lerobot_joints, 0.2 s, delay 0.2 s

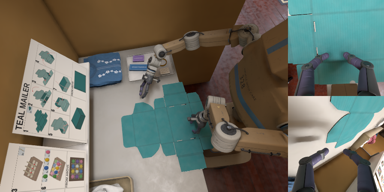R joints 67 28 -66 43 -45 17 2, 627 -203 875, 48 64 -59, -26 75 60, 38, tips 0 -28 146, 0 27 147. L joints 97 -7 -114 104 -70 -15 -69, 342 47 840, 26 1 -96, 1 -100 0, 38, tips 0 28 146, 0 -27 147. Torso joints 493. Base. Camera 587 362 1942, 2 -46 -89, -99 12 -9
{"right_j1.pos": 67.0, "right_j2.pos": 28.2, "right_j3.pos": -65.8, "right_j4.pos": 43.0, "right_j5.pos": -44.9, "right_j6.pos": 16.6, "right_j7.pos": 1.6, "right_grip.pos": 30, "right_thumb_x.pos": 0.0, "right_thumb_y.pos": -27.7, "right_thumb_z.pos": 146.4, "right_index_x.pos": 0.0, "right_index_y.pos": 27.0, "right_index_z.pos": 147.0, "left_j1.pos": 97.2, "left_j2.pos": -7.3, "left_j3.pos": -114.2, "left_j4.pos": 104.4, "left_j5.pos": -70.2, "left_j6.pos": -14.8, "left_j7.pos": -68.5, "left_grip.pos": 30, "left_thumb_x.pos": 0.0, "left_thumb_y.pos": 27.7, "left_thumb_z.pos": 145.7, "left_index_x.pos": 0.0, "left_index_y.pos": -26.7, "left_index_z.pos": 146.7, "t1.pos": 492.9, "forward.pos": 0.0, "left.pos": 0.0, "turn_left.pos": 0.0}

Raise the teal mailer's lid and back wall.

{"right_j1.pos": 70.4, "right_j2.pos": 16.6, "right_j3.pos": -74.5, "right_j4.pos": 14.7, "right_j5.pos": -38.7, "right_j6.pos": 39.2, "right_j7.pos": 27.9, "right_grip.pos": 30, "right_thumb_x.pos": 0.0, "right_thumb_y.pos": -27.7, "right_thumb_z.pos": 146.4, "right_index_x.pos": 0.0, "right_index_y.pos": 26.9, "right_index_z.pos": 147.0, "left_j1.pos": 96.5, "left_j2.pos": -14.5, "left_j3.pos": -112.6, "left_j4.pos": 102.4, "left_j5.pos": -72.6, "left_j6.pos": -13.8, "left_j7.pos": -63.4, "left_grip.pos": 30, "left_thumb_x.pos": 0.0, "left_thumb_y.pos": 27.8, "left_thumb_z.pos": 145.6, "left_index_x.pos": 0.0, "left_index_y.pos": -27.2, "left_index_z.pos": 146.7, "t1.pos": 493.2, "forward.pos": 0.0, "left.pos": -0.1, "turn_left.pos": 0.0}
